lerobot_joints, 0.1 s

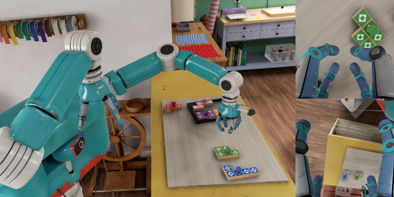R joints 122 22 -48 83 -61 115 -169, 288 31 375, 0 0 -100, 0 100 0, 126, tips 0 -73 123, 72 0 123, 0 72 123, -72 0 123. L joints 96 80 -102 76 -68 76 -40, 515 494 103, 3 -2 -100, 63 -78 3, 30, tips 0 21 123, 21 0 123, 0 -22 123, -21 0 123. Torso joints 395. Base. Camera 752 -352 770, -52 69 -51, 82 56 -9
{"right_j1.pos": 121.6, "right_j2.pos": 21.8, "right_j3.pos": -48.1, "right_j4.pos": 82.6, "right_j5.pos": -61.1, "right_j6.pos": 115.2, "right_j7.pos": -169.1, "right_grip.pos": 100, "right_thumb_x.pos": 0.0, "right_thumb_y.pos": -72.5, "right_thumb_z.pos": 123.2, "right_index_x.pos": 72.4, "right_index_y.pos": 0.0, "right_index_z.pos": 123.3, "right_middle_x.pos": 0.0, "right_middle_y.pos": 72.4, "right_middle_z.pos": 123.3, "right_ring_x.pos": -72.4, "right_ring_y.pos": 0.0, "right_ring_z.pos": 123.3, "left_j1.pos": 96.1, "left_j2.pos": 79.6, "left_j3.pos": -102.0, "left_j4.pos": 75.8, "left_j5.pos": -68.4, "left_j6.pos": 76.5, "left_j7.pos": -40.4, "left_grip.pos": 24, "left_thumb_x.pos": 0.0, "left_thumb_y.pos": 21.3, "left_thumb_z.pos": 122.9, "left_index_x.pos": 21.5, "left_index_y.pos": 0.0, "left_index_z.pos": 123.4, "left_middle_x.pos": 0.0, "left_middle_y.pos": -21.8, "left_middle_z.pos": 122.7, "left_ring_x.pos": -21.5, "left_ring_y.pos": 0.0, "left_ring_z.pos": 123.0, "t1.pos": 395.4, "forward.pos": 0.0, "left.pos": 0.0, "turn_left.pos": 0.0}

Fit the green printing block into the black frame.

{"right_j1.pos": 121.6, "right_j2.pos": 21.7, "right_j3.pos": -48.1, "right_j4.pos": 82.6, "right_j5.pos": -61.1, "right_j6.pos": 115.2, "right_j7.pos": -169.1, "right_grip.pos": 100, "right_thumb_x.pos": 0.0, "right_thumb_y.pos": -72.5, "right_thumb_z.pos": 123.2, "right_index_x.pos": 72.3, "right_index_y.pos": 0.0, "right_index_z.pos": 123.3, "right_middle_x.pos": 0.0, "right_middle_y.pos": 72.3, "right_middle_z.pos": 123.3, "right_ring_x.pos": -72.3, "right_ring_y.pos": 0.0, "right_ring_z.pos": 123.3, "left_j1.pos": 96.2, "left_j2.pos": 75.1, "left_j3.pos": -100.8, "left_j4.pos": 76.3, "left_j5.pos": -68.4, "left_j6.pos": 75.2, "left_j7.pos": -35.9, "left_grip.pos": 24, "left_thumb_x.pos": 0.0, "left_thumb_y.pos": 21.2, "left_thumb_z.pos": 122.9, "left_index_x.pos": 21.3, "left_index_y.pos": 0.0, "left_index_z.pos": 123.3, "left_middle_x.pos": 0.0, "left_middle_y.pos": -21.9, "left_middle_z.pos": 122.7, "left_ring_x.pos": -21.1, "left_ring_y.pos": 0.0, "left_ring_z.pos": 123.0, "t1.pos": 395.7, "forward.pos": 0.0, "left.pos": 0.0, "turn_left.pos": 0.0}
